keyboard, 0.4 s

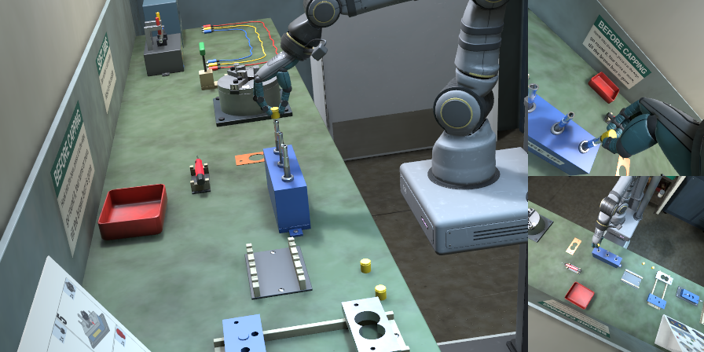R -36 499 1365, -1 100 0, -100 -1 4, 9, tips 13 27 104, 18 49 105, 3 48 105. Base. Camera 685, -5 42 90, 99 11 0

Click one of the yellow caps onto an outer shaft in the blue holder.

> d1 f6 x9 thumb 2 0 -1
